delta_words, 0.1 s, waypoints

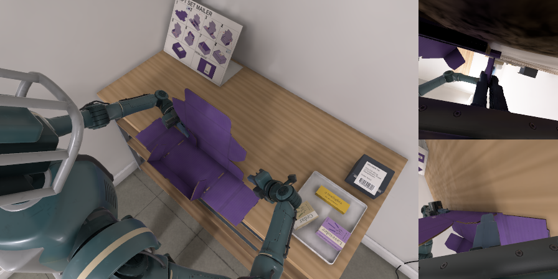R 142 909 416, -41 68 62, 49 73 -48, 0. L -104 926 636, 62 23 -75, 76 5 65, 6. Base. Camera 1811, -1 84 55, 100 2 0

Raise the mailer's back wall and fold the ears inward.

R left 11 down 9 away 17 tipnear 1 cw 1 tipleft 1 L left 1 down 1 away 1 close 6 B500500500
